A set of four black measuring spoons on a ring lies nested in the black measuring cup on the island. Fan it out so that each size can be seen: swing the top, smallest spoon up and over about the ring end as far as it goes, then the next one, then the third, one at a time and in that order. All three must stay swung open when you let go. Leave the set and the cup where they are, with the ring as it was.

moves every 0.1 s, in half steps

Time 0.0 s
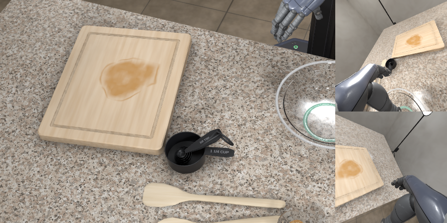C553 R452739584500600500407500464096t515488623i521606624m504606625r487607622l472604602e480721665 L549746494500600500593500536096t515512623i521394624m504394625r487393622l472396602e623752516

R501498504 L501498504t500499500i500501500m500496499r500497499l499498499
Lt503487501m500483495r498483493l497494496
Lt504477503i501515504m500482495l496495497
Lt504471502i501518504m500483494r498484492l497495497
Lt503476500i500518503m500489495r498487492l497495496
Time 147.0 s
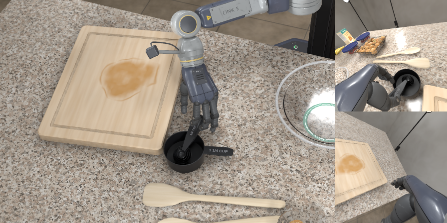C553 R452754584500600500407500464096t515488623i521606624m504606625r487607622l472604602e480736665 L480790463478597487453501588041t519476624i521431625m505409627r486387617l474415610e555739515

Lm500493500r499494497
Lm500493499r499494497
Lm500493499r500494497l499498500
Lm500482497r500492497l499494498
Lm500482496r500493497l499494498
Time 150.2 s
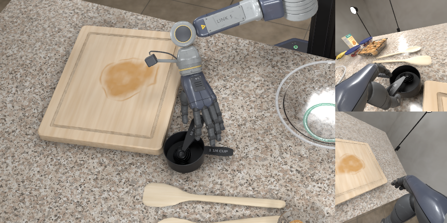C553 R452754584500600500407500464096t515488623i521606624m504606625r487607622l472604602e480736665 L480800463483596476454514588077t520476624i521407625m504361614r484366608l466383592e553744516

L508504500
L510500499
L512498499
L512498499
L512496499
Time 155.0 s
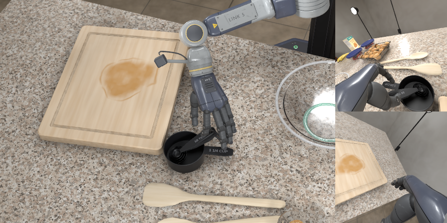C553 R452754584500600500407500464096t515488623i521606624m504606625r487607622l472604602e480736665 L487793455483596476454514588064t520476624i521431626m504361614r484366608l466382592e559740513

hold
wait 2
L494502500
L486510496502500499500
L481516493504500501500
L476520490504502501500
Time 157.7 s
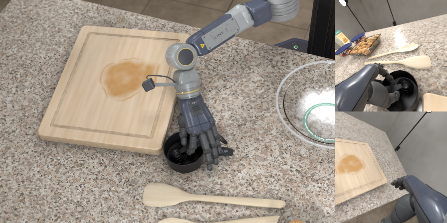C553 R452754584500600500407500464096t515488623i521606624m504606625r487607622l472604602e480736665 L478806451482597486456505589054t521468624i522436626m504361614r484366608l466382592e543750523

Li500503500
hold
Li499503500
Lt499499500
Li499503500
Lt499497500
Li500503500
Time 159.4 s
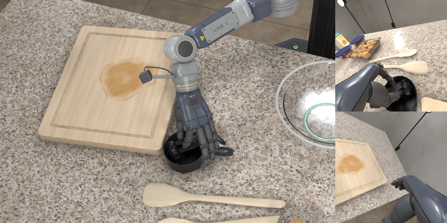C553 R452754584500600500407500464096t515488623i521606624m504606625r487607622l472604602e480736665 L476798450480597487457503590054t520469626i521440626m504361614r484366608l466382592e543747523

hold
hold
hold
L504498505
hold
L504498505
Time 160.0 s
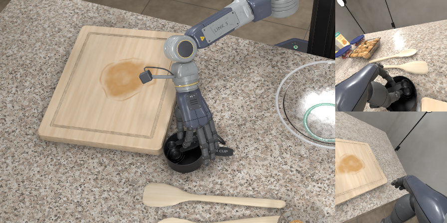C553 R452754584500600500407500464096t515488623i521606624m504606625r487607622l472604602e480736665 L476798450480597487457503590054t520469626i521440626m504361614r484366608l466382592e543747523

hold
hold
L506488505
L506478507
L510468507502500499500
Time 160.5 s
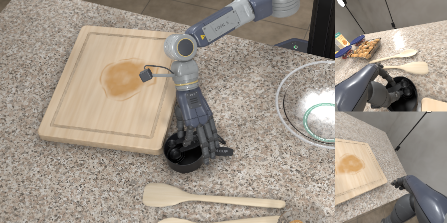C553 R452754584500600500407500464096t515488623i521606624m504606625r487607622l472604602e480736665 L476796450480597487457503590054t520469626i521440626m504361614r484366608l466382592e544746522

L513464509
L519462509e523474487
L524462512501498502500
L529462514
L532464518
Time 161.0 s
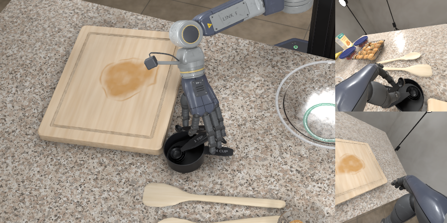C553 R452754584500600500407500464096t515488623i521606624m504606625r487607622l472604602e480736665 L481787452480597488456502590054t520469626i521440626m504361614r484366608l466382592e552739517

L537470519498498501500
L537474519
L539480520496500509500
L539486520493500519500e572484475
L539494518489500526500
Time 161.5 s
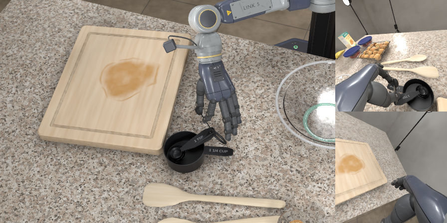C553 R452754584500600500407500464096t515488623i521606624m504606625r487607622l472604602e480736665 L491781457473595484455503589054t520469626i521440626m504361614r484366608l466382592e569734510

L534498517486500531500
L530502516485500534500
L528504517485500534500
L525506516485500534500e563520494
L525508514485500534500e560524497
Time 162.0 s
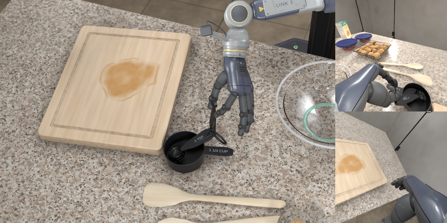C553 R452754584500600500407500464096t515488623i521606624m504606625r487607622l472604602e480736665 L498781460446579471454502589054t520469626i521440626m504361614r484366608l466382592e591737507

L523508514485500534500e554532499
L520510513487500533500e546534501
L517510510487500529500e536538502
L512506507488500524500e530550502
L506502507494500514500e513540502
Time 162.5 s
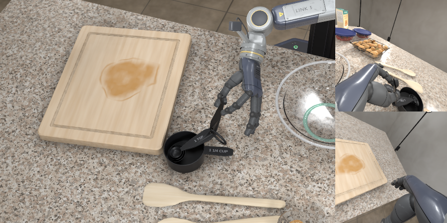C553 R452754584500600500407500464096t515488623i521606624m504606625r487607622l472604602e480736665 L502783462427556462454500589054t520469626i521440626m504361614r484366608l466382592e604747507

hold
hold
hold
hold
L502498501
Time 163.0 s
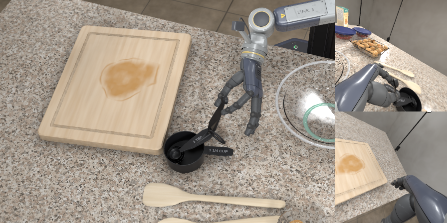C553 R452754584500600500407500464096t515488623i521606624m504606625r487607622l472604602e480736665 L502783462426555462454500589054t520469626i521440626m504361614r484366608l466382592e604749508

Lt500505499i500497500
Lt502504499i499497500
Lt502504499
Lt500508500i500497500
Lt498505500i501497500
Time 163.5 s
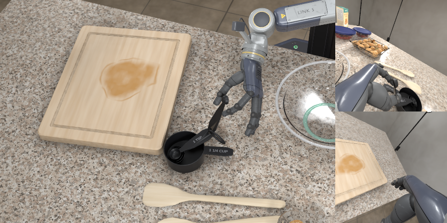C553 R452754584500600500407500464096t515488623i521606624m504606625r487607622l472604602e480736665 L502783462426555462454500589063t522477625i520436626m504361614r484366608l466382592e605749508

Lt498502500
Lt499499500i500497500
Li500497500
Lt500498500i500497500
Li500498500
Lt500499500
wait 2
Li500500499
hold
L501496502
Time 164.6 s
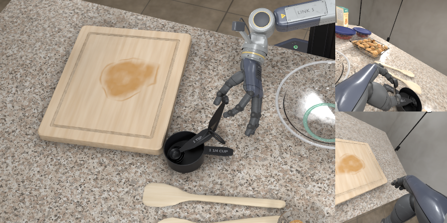C553 R452754584500600500407500464096t515488623i521606624m504606625r487607622l472604602e480736665 L502783462426555462454500589065t520476625i521431625m504361614r484366608l466382592e605749508

hold
L499498502
hold
hold
L491492496506500486500l499498498
L481486491513500471500
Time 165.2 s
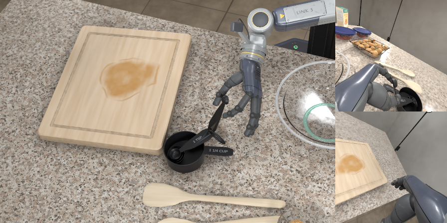C553 R452754584500600500407500464096t515488623i521606624m504606625r487607622l472604602e480736665 L501783461428559463454500589065t520476625i521431625m504361614r484366608l465382592e602747507

L474482491515500466500l499498498e436450496
L473486491515498466500e431454499
L473488491516498468500
L473492491518500468500
L473494491517500466500
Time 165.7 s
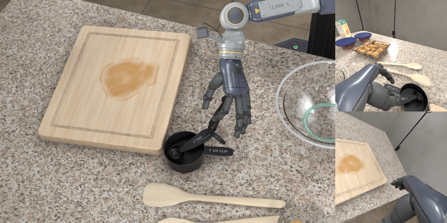C553 R452754584500600500407500464096t515488623i521606624m504606625r487607622l472604602e480736665 L494781458451583474454500589065t520476625i521431625m504361614r484366608l464380590e585737507

L473496491515500466500
L470498490515500466500
L468504489516500468500
L458518485512500478500
L450534479507500488500
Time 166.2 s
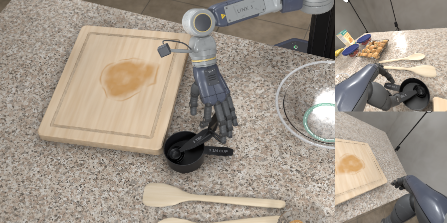C553 R452754584500600500407500464096t515488623i521606624m504606625r487607622l472604602e480736665 L485784455476596488454500589065t520476625i521431625m504361614r484366608l464380590e559737514

L453548480
L464558483
L480560487
L490556495
L500550500
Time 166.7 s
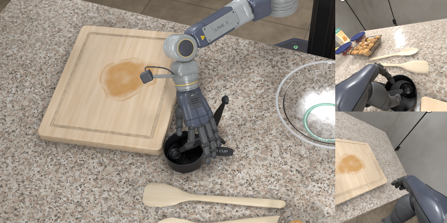C553 R452754584500600500407500464096t515488623i521606624m504606625r487607622l472604602e480736665 L476797451478597489454500589065t520476625i521431625m504361614r484366608l464380590e542747523

L505542503
L506530505
L506520507
L506508505
hold
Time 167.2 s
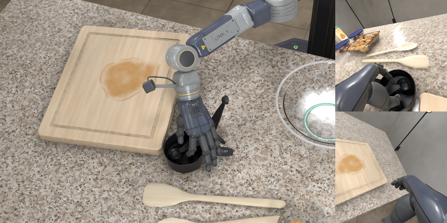C553 R452754584500600500407500464096t515488623i521606624m504606625r487607622l472604602e480736665 L476807451478597489454500589065t520476625i521431625m504361614r484366608l464380590e543752523

hold
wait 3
L506496505
hold
L506496505
hold
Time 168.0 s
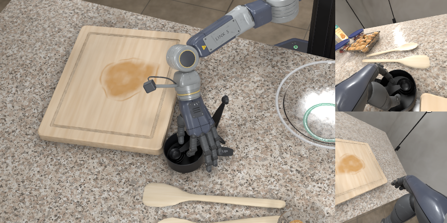C553 R452754584500600500407500464096t515488623i521606624m504606625r487607622l472604602e480736665 L477807451478597489454500589065t520476625i521431625m504361614r484366608l464380590e543752523

L504498505499500498500
Lt500504500i500504500
Lt500491499i501504500
Li501504500
Li500504500
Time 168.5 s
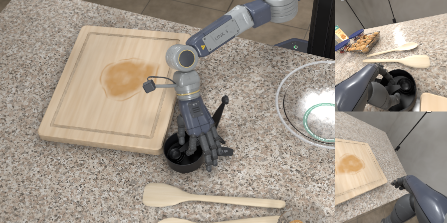C553 R452754584500600500407500464096t515488623i521606624m504606625r487607622l472604602e480736665 L477807451479597488454501589057t520470624i522435625m504361614r484366608l464380590e543752523

Li500504500
Lt500499500i500504500
Li500504500
Lt500499501
Li499504500
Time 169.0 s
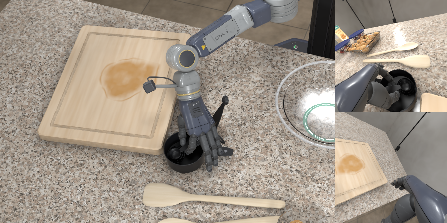C553 R452754584500600500407500464096t515488623i521606624m504606625r487607622l472604602e480736665 L477807451479597488454501589053t520468625i522439626m504361614r484366608l464380590e543752523

Lt500498501
hold
Lt499497500i499505499
Lt499497499
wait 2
L503492503
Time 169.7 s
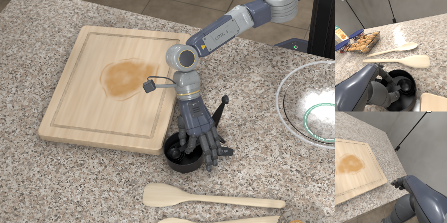C553 R452754584500600500407500464096t515488623i521606624m504606625r487607622l472604602e480736665 L477807451479597488454501589053t519469625i520441626m504361614r484366608l464380590e543752523

L501484502
L501476502498502501500
L501472502498504501500
L502472501499504498500
L504472501499504498500
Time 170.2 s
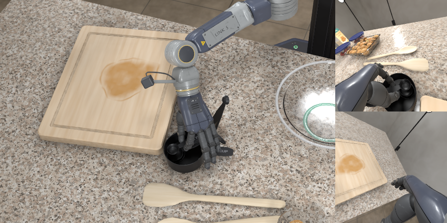C553 R452754584500600500407500464096t515488623i521606624m504606625r487607622l472604602e480736665 L476802450479597488456501590053t519469625i520441626m504361614r484366608l464380590e543749523

L505476503499504498500e498484501
L505480503
hold
hold
hold
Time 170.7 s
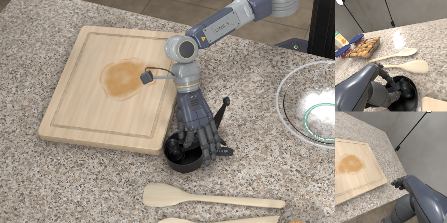C553 R452754584500600500407500464096t515488623i521606624m504606625r487607622l472604602e480736665 L476798450480597489457502590053t519469625i520441626m504361614r484366608l464380590e543746523

L506486507
L508476506
L512470507
L513466511
L519462509
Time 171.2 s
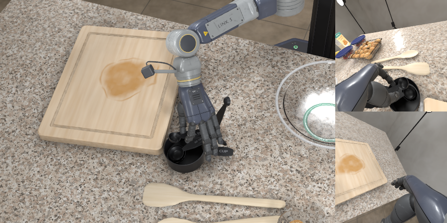C553 R452754584500600500407500464096t515488623i521606624m504606625r487607622l472604602e480736665 L478792451480597488457502590053t519469625i520441626m504361614r484366608l464380590e547743520

L524460512
L529462514e532472482
L534466517
L536472517499500504500
L536476517497500511500
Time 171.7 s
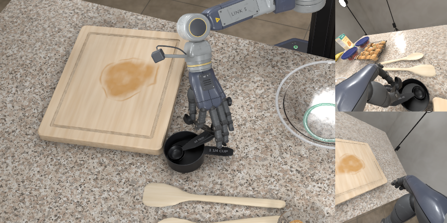C553 R452754584500600500407500464096t515488623i521606624m504606625r487607622l472604602e480736665 L486784454479597488457502590053t519469625i520441626m504361614r484366608l464380590e559736514

L534486515492500523500
L529492514488500531500
L525498514487500533500
L520498513485500535500
L517500510487500533500e560512491
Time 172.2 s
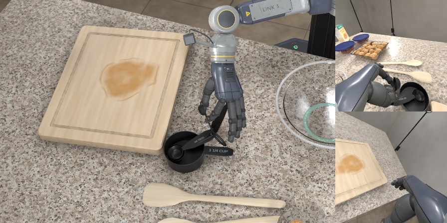C553 R452754584500600500407500464096t515488623i521606624m504606625r487607622l472604602e480736665 L492781456453586477457500590053t519469625i520441626m504361614r484366608l464380590e582737507

L513500509489500526500e544510495
L509500508494500514500e522508498
hold
hold
hold
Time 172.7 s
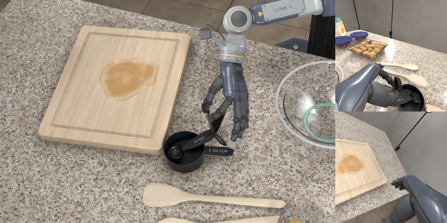C553 R452754584500600500407500464096t515488623i521606624m504606625r487607622l472604602e480736665 L493782457443578473457500590053t519469625i520441626m504361614r484366608l464380590e588739507

hold
hold
L501496502
hold
L501498502
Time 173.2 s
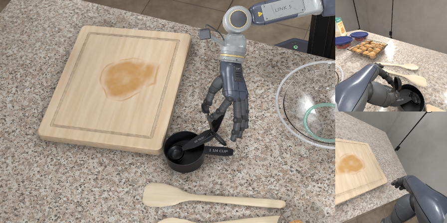C553 R452754584500600500407500464096t515488623i521606624m504606625r487607622l472604602e480736665 L493782457443578473457500590053t519469625i520441626m504361614r484366608l464380590e588739507

L501498502
hold
hold
L507498504502500499500
L512498507501500498500
L517498510503500495500
